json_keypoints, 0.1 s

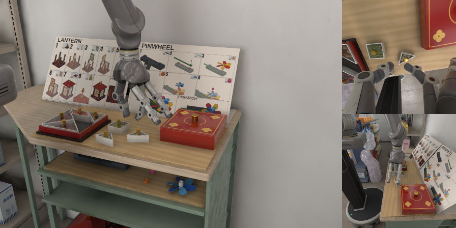R 415 -280 105, 0 0 -100, -37 -93 -1, 26, tips 0 -25 176, 30 125 157, 0 24 178, -30 124 157. Camera -474 -620 480, 90 21 -37, 23 -97 0
{"arm": {"points": [414.9, -280.3, 224.7, 423.8, -258.6, 104.9, 406.8, -300.8, 104.6], "thumb": [0.0, -25.3, 176.5], "index": [30.3, 124.7, 157.0], "middle": [0.0, 23.6, 178.3], "ring": [-30.3, 124.3, 157.2]}}

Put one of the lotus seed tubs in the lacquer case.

{"arm": {"points": [407.9, -297.7, 220.0, 418.7, -278.0, 99.9, 396.7, -317.9, 100.0], "thumb": [0.0, -25.1, 176.5], "index": [30.3, 124.3, 157.1], "middle": [0.0, 24.0, 178.3]}}
